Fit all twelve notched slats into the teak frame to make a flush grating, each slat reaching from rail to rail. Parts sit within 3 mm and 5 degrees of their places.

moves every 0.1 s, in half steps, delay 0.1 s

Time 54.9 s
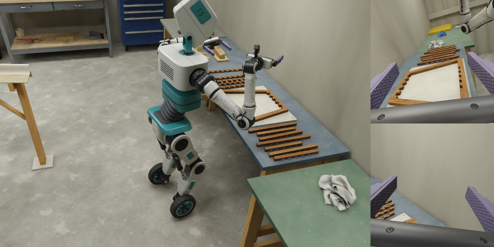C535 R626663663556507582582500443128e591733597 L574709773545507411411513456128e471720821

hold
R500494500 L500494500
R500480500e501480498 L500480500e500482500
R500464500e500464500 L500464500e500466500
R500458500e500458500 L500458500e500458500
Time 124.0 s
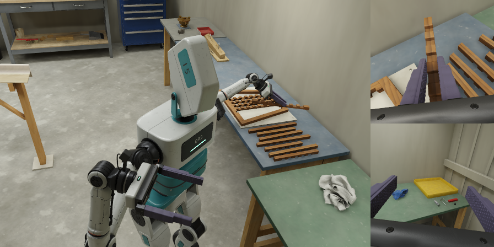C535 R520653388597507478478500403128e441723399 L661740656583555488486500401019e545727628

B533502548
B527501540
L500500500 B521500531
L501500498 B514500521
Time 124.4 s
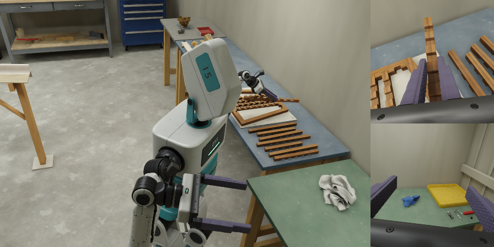C535 R550653386599507492492500400128e473723384 L651740671583555500500500400019e540727626

R496500499 B507500511
R494500501 L501498498
hold
hold
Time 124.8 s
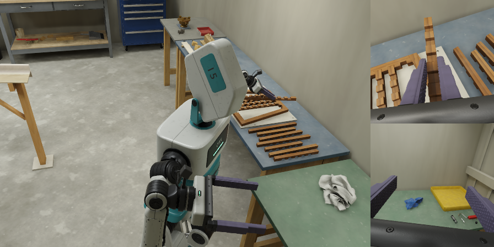C535 R555653386600507495495500400128e482723381 L649740673583555502503500400019e539727625

R501500498
hold
hold
hold
L493518515497492500500
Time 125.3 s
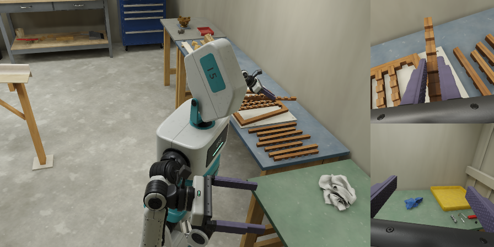C535 R555653385600507495495500400128e481723381 L649740673583555502503500400019e539727625

L484540533492486501500
L478554546488482499500
L474560553488478499500
L476564557488476499500
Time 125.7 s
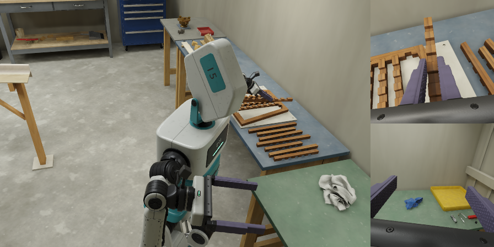C535 R555653385600507495495500400128e481723381 L646748679583555507512494401019e538729624

L480564553490478500500
L487556533494486501500
L495542514497492500500
L499522502
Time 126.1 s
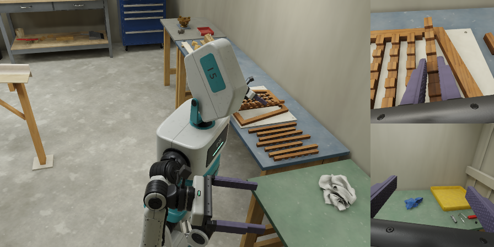C535 R555653385600507495495500400128e481723381 L642761690582556515527487405019e539733622

hold
L500498500
hold
hold
hold
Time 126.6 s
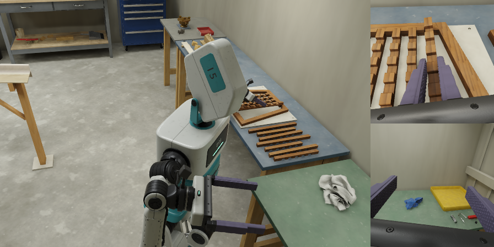C535 R555653385600507495495500400128e481723381 L642764690581556516528486405019e540734622

L499508502
L499516502
L499514502
L500510500500502500500
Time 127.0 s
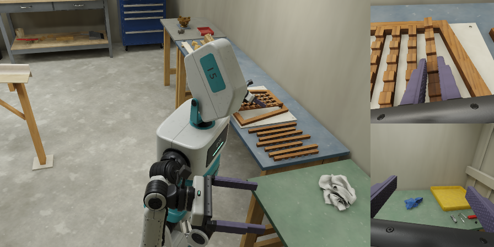C535 R555653385600507495495500400128e481723381 L642766691582556516528486405019e540734621

L503506500
L504502501501500498500
L504502501
L502502501500500497500
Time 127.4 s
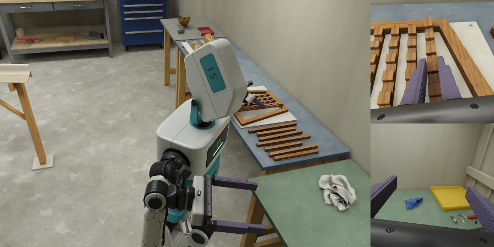C535 R555653385600507495495500400128e481723381 L642768691582555516527487405019e541735621

L499502504
L498502506
L498502506506500502500
L498504503513500503500
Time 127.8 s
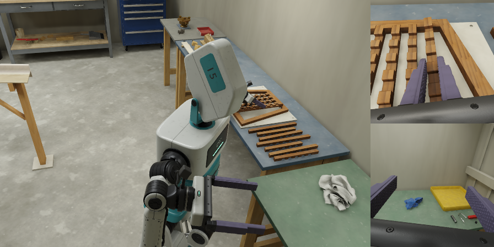C535 R555653385600507495495500400128e481723381 L642768691583554516527486405019e541735621

L499506502516500505500
L498508499516500505500
L498506499510500503500
hold
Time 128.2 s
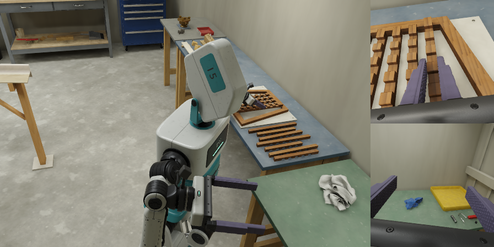C535 R555653385600507495495500400128e481723381 L642769691581555522528498404019e539736620

hold
L500508500503500502500
L500514500506500502500
L500514500e503510492
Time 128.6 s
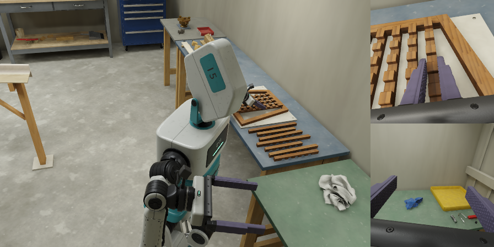C535 R555653385600507495495500400128e481723381 L642770691580555523528500404019e538737619

L500512500e506510495
L500508500
L500506500500500500510
hold
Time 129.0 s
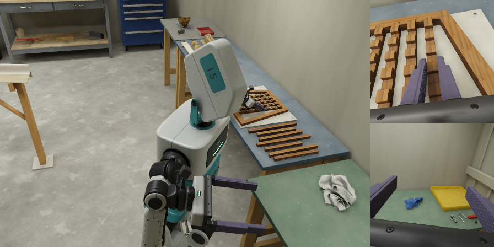C535 R555653385600507495495500400128e481723381 L642773691580555523528501404019e539739618

hold
hold
hold
hold
L500496500
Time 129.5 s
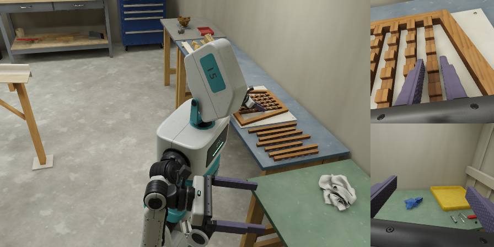C535 R555653385600507495495500400128e481723381 L642773691580555523528501404029e539739618

L500484500
L500468497
L503454480499500504500
L505448461498500509505
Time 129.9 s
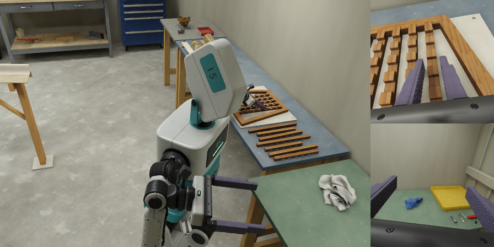C535 R555653385600507495495500400128e481723381 L642768690580555524528501404029e538738619

L508452440498500506500
L512462426496498505500e476500495
L512472419498498503500
L513478417499500504500
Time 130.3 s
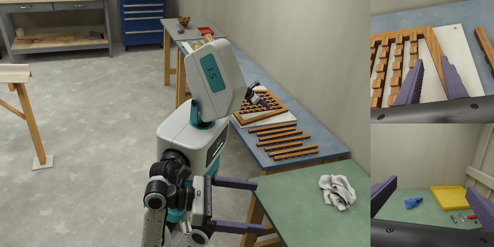C535 R555653385600507495495500400128e481723381 L644758676577560524529501404034e532735620

L512484416
L511490413497500500500
L511498413
L510504417500500497500
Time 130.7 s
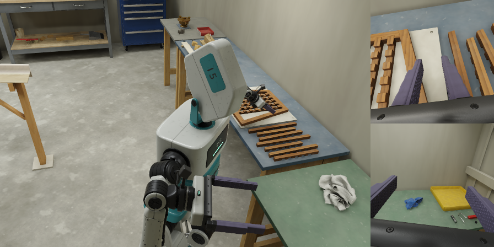C535 R555653385600507495495500400128e481723381 L647755656576561524529501404034e529737617

L509508429501500496500
L507508448502500494500
L503506472
hold
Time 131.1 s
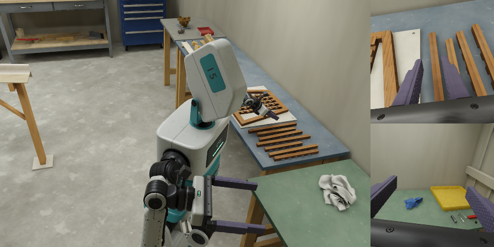C535 R555653385600507495495500400128e481723381 L649757643578558525530501405034e527742612

hold
hold
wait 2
L499500502
L499502502
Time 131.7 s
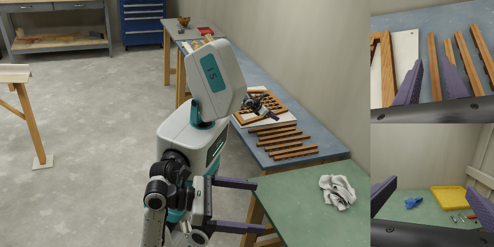C535 R555653385600507495495500400128e481723381 L649757642578558525530501405034e527743612

hold
hold
hold
L518522506498500499496
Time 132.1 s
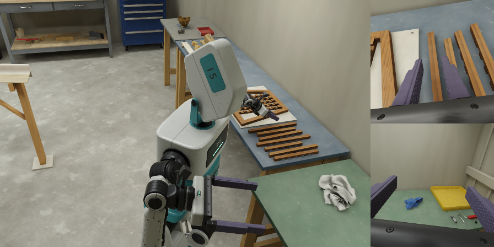C535 R555653385600507495495500400128e481723381 L649757642578558525530501405034e527743612

L531542512
L528550509
L518548503
L509540502
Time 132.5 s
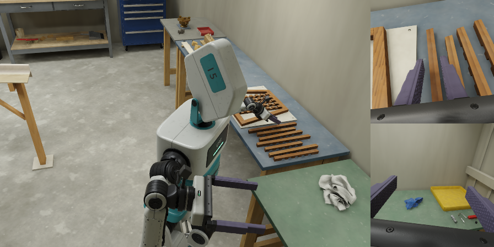C535 R555653385600507495495500400128e481723381 L654766644578558524530500404030e530745611

L502532501
L499524502
L498514499
L498506499
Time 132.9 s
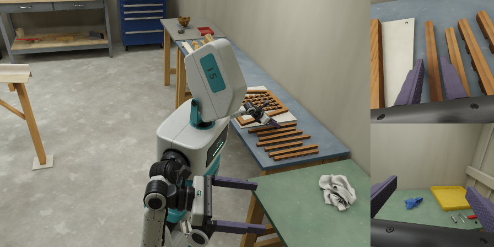C535 R555653385600507495495500400128e481723381 L654772645578558524530500405030e531747609

L500502500
hold
L500500500499500502470
hold
L500500500500500500500
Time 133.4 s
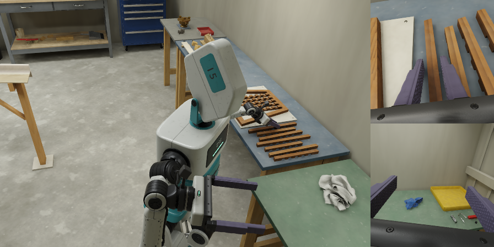C535 R555653385600507495495500400128e481723381 L654773644578558524530500405030e531747608

hold
L500500500
hold
hold
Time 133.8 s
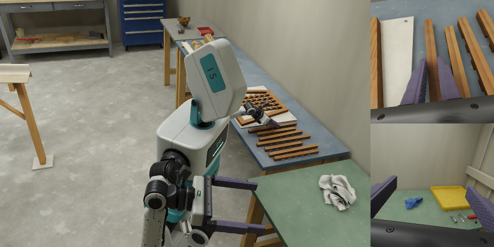C535 R555653385600507495495500400128e481723381 L654773644578558524530500405019e531747608

hold
L500482500
L500462497500502500500
L502450481500510500500
L503448460500520500500
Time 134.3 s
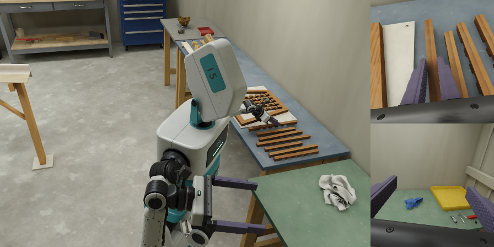C535 R555653385600507495495500400128e481723381 L654767644578558523528500404019e531746610

L504454435500528500500
L504462415500534500500
L503464404500536500500
L501466400500536500500
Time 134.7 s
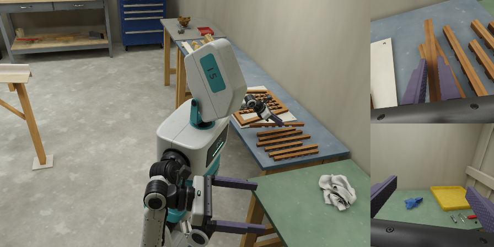C535 R555653385600507495495500400128e481723381 L655758628581558505506500400019e529740614

L499466399500536500500e501476518
L498466398500538500500e505476519
L495468398500538500500e512482517
L492468398498536499500e518486516
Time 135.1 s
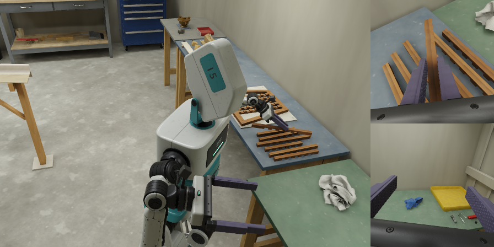C535 R555653385600507495495500400128e481723381 L655750605579558482478501402019e530735618

L491470400498536499500
L489470399500536500500
L488468400500536500500
L485470401499536502500
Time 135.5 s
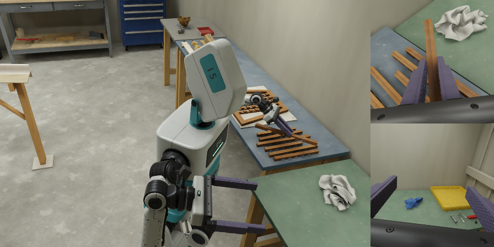C535 R555653385600507495495500400128e481723381 L653743582572558461452501412019e535732622

L484470402499536502500
L485472405500536500500
L486480419500530500500
L491486440498522499500
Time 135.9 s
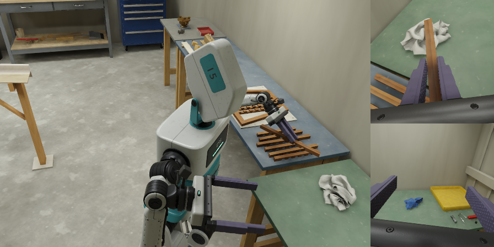C535 R555653385600507495495500400128e481723381 L650737561558559444430500428019e546729625

L496492469498512499500
Le503492502
L500500500
hold
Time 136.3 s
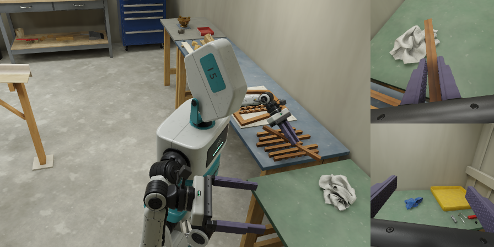C535 R555653385600507495495500400128e481723381 L649736555554558439425500434019e551727626

hold
L499500502
B499500498
B498500492
B497500484
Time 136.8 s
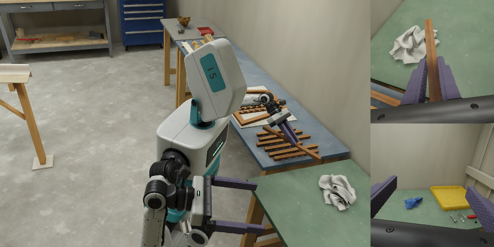C535 R555653385600507494494500400128e481723381 L649736555554558439425500434019e550727626

B496500475
R498500499 L500500497 B494500466
B493500459
R497500500 B492501452
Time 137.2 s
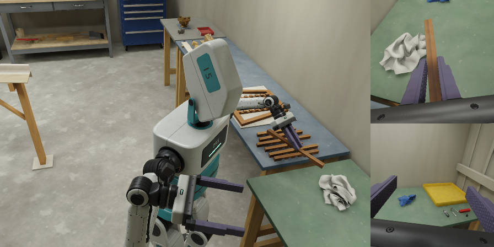C535 R541653383599507485485500401128e470723384 L650736543548558434419500441019e557727624

B490501445
B489501439
R497500500 L500498500 B488500434
B488500430
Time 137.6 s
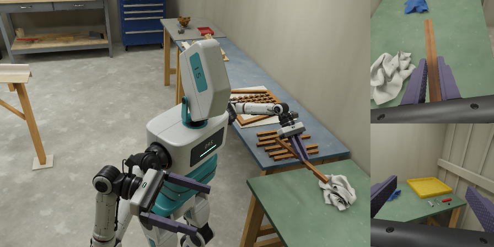C535 R514653382595507468468500405128e446723395 L650736520536558427410500456019e572727616

B487501426
B486501423
L500500500 B486501421
B486501421
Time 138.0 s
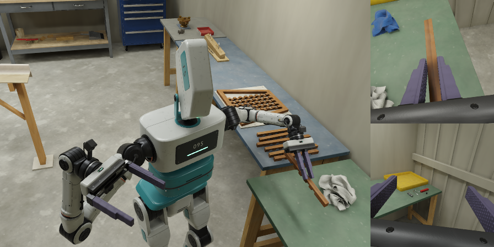C535 R479653387585507447447500415128e416723416 L644736490518558421402500479019e590726602

B486501421
B486501421
L499498502 B487501423
B487501426
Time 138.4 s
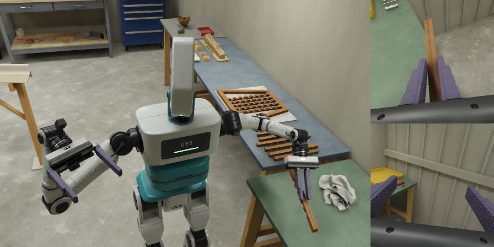C535 R444653402569507428428500431128e391723445 L629736461497558419400500503019e605726583

B487501430
B488501435
B490501440
B491501446
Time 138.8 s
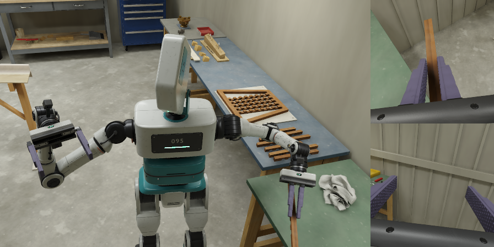C535 R418653421552507415415500448128e375723476 L611736440480558421403500524019e614726563

B492500452
L502500501 B493500460
B494500468
L502500501 B495500476
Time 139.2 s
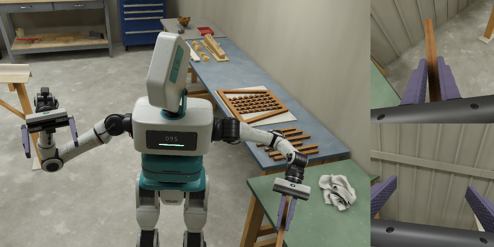C535 R404653437539507408408500460128e368723499 L597736428469558425407500538019e618726548

R501500498 B497500484
R502500497 L502500501 B499500492
L502500501 B496500498
B488500500
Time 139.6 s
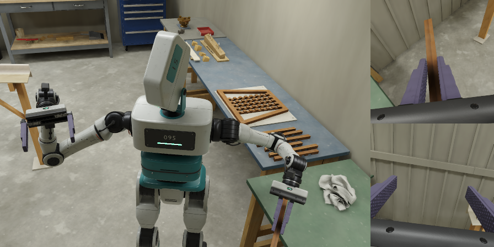C535 R400653441535507407407500464128e366723507 L593736425466558426409500542019e619727543

B478500500
B467500500
B458500500
B450500499
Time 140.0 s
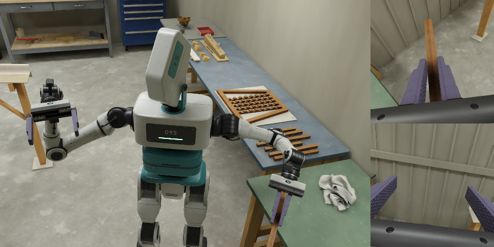C535 R401653452536507407407500464128e367723516 L594736436466558426409500542019e619727553

B444500499
B439500499
B436500499
B435500499
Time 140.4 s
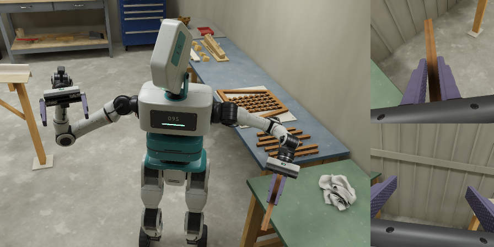C535 R403653479535507407406500465128e369723541 L596736462466558426409500542019e621727577

B436500499
B438500499
B442500499
B448500500
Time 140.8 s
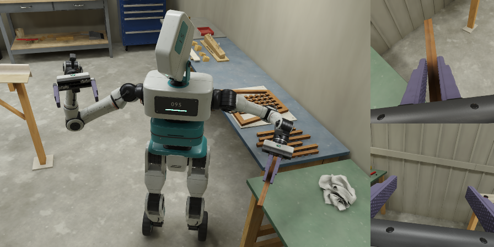C535 R405653508535507407406500465128e371723570 L598736490466558426409500542019e624727605

B456500500
B464500499
B473500499
B484500500
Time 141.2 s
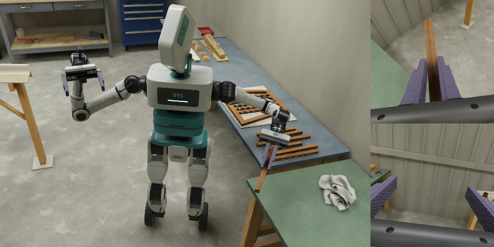C535 R407653527535507406406500465128e373723591 L600736509466558426409500542019e625727626

B494500501
B498500504
B497500511
B493500520
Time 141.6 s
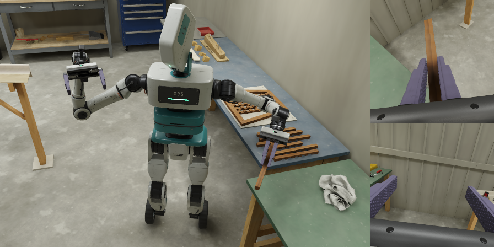C535 R408653528536507407407500464128e374723595 L601736512466558426409500542019e626727631

B489500529
L503500502 B487500537
B485499544
R501500498 B482499550
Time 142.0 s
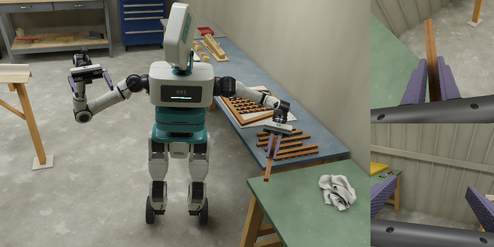C535 R418653524545507411411500455128e377723588 L612736528474558423405500532019e625727645

B480499556
B478499562
R502500501 B477499567
B476499571
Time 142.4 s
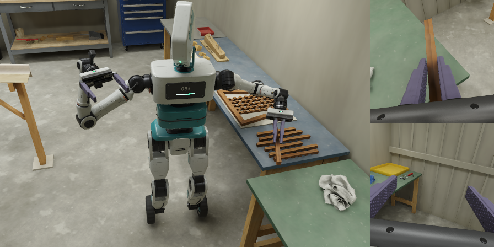C535 R437653520560507420420500440128e384723575 L627736558488558419401500515019e619727675

L500500503 B474498575
B473498577
L499498502 B473498579
B473498580
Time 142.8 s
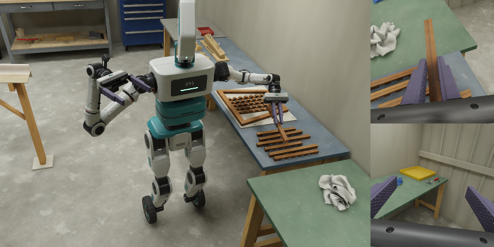C535 R463653519577507437437500423128e398723561 L638736601507558419400500491019e603727712

B473498580
B473498578
B473498576
B474498574
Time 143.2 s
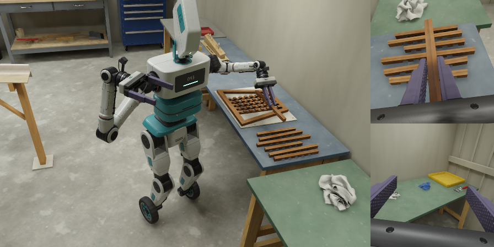C535 R489653524590507458458500409128e416723549 L639736647527558423406500467019e577727746

B476498571
B478498566
B479499561
B481499555
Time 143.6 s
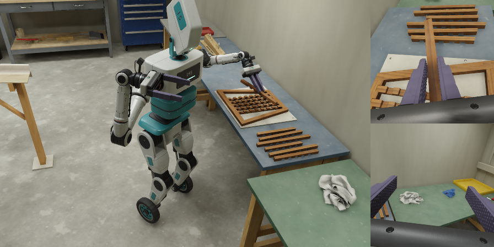C535 R510653534597507478478500402128e434723543 L630736687543558431415500447019e547727770

L501500498 B483499549
B485500542
B488500535
R498500499 B491500527
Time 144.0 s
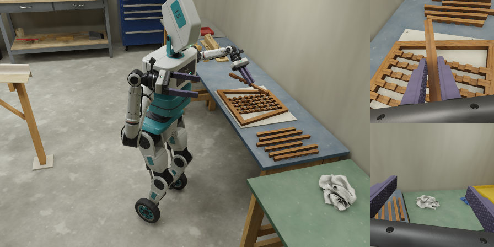C535 R522653544599507493493500400128e447723541 L619736712553558438424500435019e524727783

L500500497 B494500519
B496500510
R498500499 L502500497
L501500498
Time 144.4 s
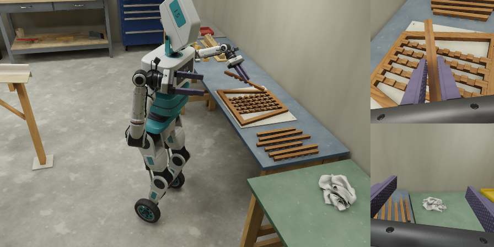C535 R526653547600507498498500400128e452723540 L614736720556558441427500432019e514727787

hold
hold
hold
L495518484500508500500
L490538467500518500500
